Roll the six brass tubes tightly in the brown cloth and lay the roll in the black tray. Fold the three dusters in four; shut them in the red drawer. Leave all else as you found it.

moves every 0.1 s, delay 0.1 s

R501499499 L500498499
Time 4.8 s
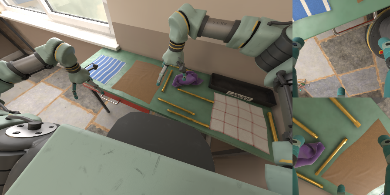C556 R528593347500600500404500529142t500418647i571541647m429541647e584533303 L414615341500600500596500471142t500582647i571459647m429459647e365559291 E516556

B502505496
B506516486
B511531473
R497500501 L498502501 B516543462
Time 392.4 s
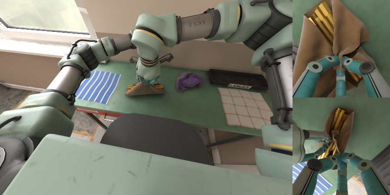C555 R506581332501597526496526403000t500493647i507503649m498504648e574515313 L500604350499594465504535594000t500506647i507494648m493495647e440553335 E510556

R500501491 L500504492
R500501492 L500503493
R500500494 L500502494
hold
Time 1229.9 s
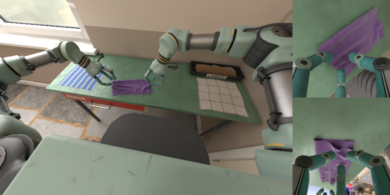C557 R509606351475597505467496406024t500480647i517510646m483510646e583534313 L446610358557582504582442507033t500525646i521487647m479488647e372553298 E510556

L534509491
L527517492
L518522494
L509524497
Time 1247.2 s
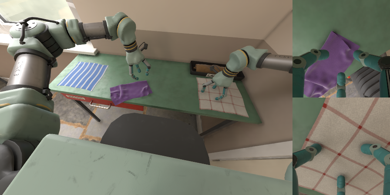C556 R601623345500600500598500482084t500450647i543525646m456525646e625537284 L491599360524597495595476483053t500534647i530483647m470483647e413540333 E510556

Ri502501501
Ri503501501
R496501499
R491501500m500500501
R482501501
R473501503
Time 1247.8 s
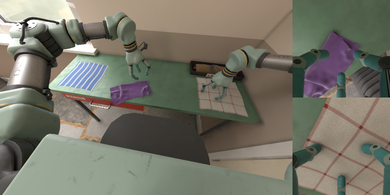C556 R600623345500600500598500482084t500450647i543526647m457526647e624537284 L491599360524597495595476483053t500534647i530483647m470483647e413540333 E510556

R465501504i502500500m499499500
R461501505
R460501505i502499500
R460501505i501499500
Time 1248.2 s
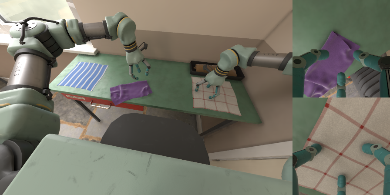C556 R590623347500600500598500482084t500450647i544527647m458525647e621537288 L491599360524597495595476483053t500534647i530483647m470483647e413540333 E510556

R460501505i501498500
R460501505m498499500
R459501505
R460501505m497499500
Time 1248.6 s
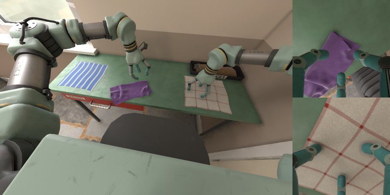C556 R578623349500600500598500482084t500450647i544526647m458525647e615537294 L491599360524597495595476483053t500534647i530483647m470483647e413540333 E510556

R460501504i501499500
R460501505
R460501505i501499500
R460501505
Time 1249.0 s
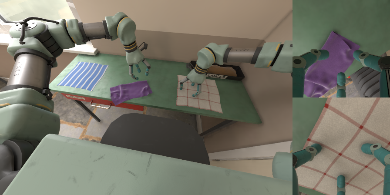C556 R566623351500600500598500482084t500450647i544525646m457525647e609537300 L491599360524597495595476483053t500534647i530483647m470483647e413540333 E510556

R460501505i501499500
R460501505m498500500
R460501505t500499499
R460501505
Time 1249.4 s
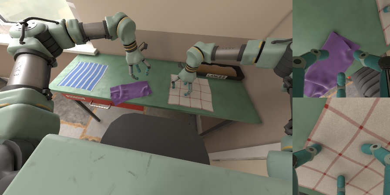C556 R554623353500600500598500482084t500450647i543525646m456525646e601538305 L491599360524597495595476483053t500534647i530483647m470483647e413540333 E510556

R463500504
R469500503
R478500502t500501501
Ri502499501
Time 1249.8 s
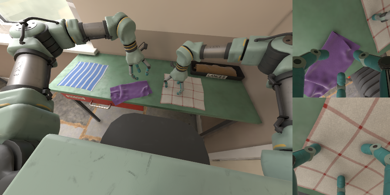C556 R548622351500600500599500483085t500449646i543525646m456525646e598537306 L495598355524597496596476484053t500534647i530483647m470483647e418539327 E510556

R494500499
hold
hold
Rm501500500
Rt500504500i497498500m504499500
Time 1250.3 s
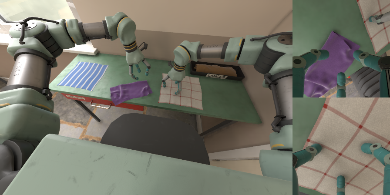C556 R546622351500600500599500483085t500450647i544525647m455525646e595537307 L495598355524597496596476484053t500534647i530483647m470483647e418539327 E510556

R500496498t500512500i490494500m511495500
R501491498m511494500
R504485497t500511500i489495500m510494500
R510482497500500502500i495498500m504497500 L501499498
R517484495501500503500i495498500m504498500 L506500498
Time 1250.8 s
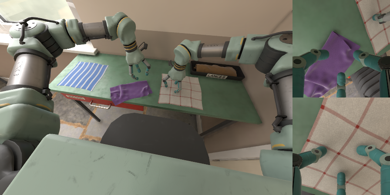C556 R546620351500600500599500483062t500462647i535520647m466520647e596536307 L495598355524597496596476484053t500534647i530483647m470483647e418539327 E510556

R525489494501500505500t500512497i486492496m514492496 L513503497
R530494493501500505500t500501500i498499500m503499500 L524506497
R532496493501500506500 L532509497
R533497493501500506500m495503502 L537510497
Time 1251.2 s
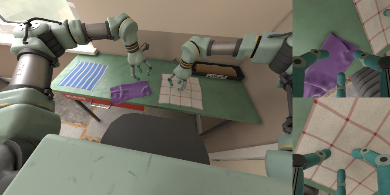C556 R553616350496600501598504483042t500471646i525515645m475514645e603534303 L498599355524597496596476484053t500534647i530483647m470483647e420539328 E510556

R532497493501500506500 L538511497
R532497492501500506500t500499500i501500500 L539510497
R532497492501500506500 L539511497
R532497492501500506500 L539511497
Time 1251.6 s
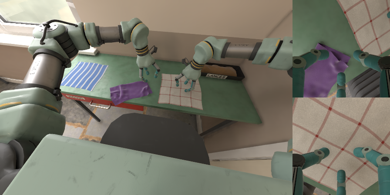C556 R558617352489599502598511483052t500466647i530517647m470517647e608537300 L505604359524597495595476483053t500534647i530483647m470483647e425543337 E510556

R532497492501500506500 L539511497
R532497493501500505500 L538511496
R532497493501500505500 L538512496
R531498493501500505500 L535514496
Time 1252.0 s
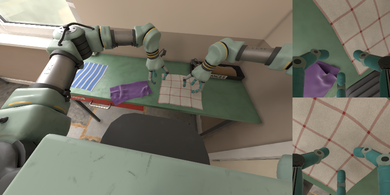C556 R568616350483598503597517483053t500466647i530517647m470517647e617538293 L518608359524597495596476483053t500534647i530483647m470483647e437545339 E510556

R529500493501501505500 L531517497
R522506494501500504500 L523524497
R515513496500500503500 L516529498
R507517498 L510529498
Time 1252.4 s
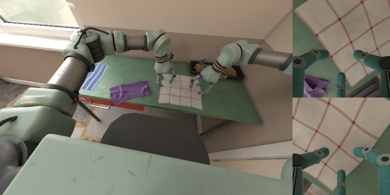C556 R577617348477597504596523483053t500466647i530517647m470517647e623541286 L528613358524597495596476483053t500534647i530483647m470483647e447549339 E510556

R503516499 L506524498
R500511499 L503515498
hold
L499502499
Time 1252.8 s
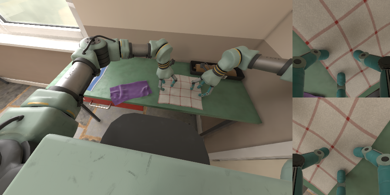C556 R579622348476597504595524483052t500466647i530517646m470517647e624544285 L531622357524597495595476483052t500534647i530483646m470483647e450554339 E510556

Ri500501500
L499502499500500500500
Rm499501500 Li500499501
Li500498501m499498501
Rt500506499i496499500m504498500 L499502499t500495500i496501500m504501500
R500501499t500506500 L498502499i496502500
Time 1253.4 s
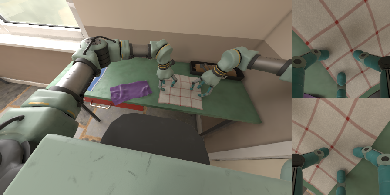C556 R579622348476597504596524483052t500466647i530516646m470517646e624544286 L531622358524597496596476483052t500534647i530484646m470484646e450555339 E510556

R501501498 Lt500495500i496502500m504502500
Rt500505500i497499500m504498500 L497502499t500495500i496501501m504501501
R501501498t500505500i497499501m504498501 L497502499t500495500i496501501m503501501
R501501498t500505500i497499501 L496502499t500495500i496501501m503501501
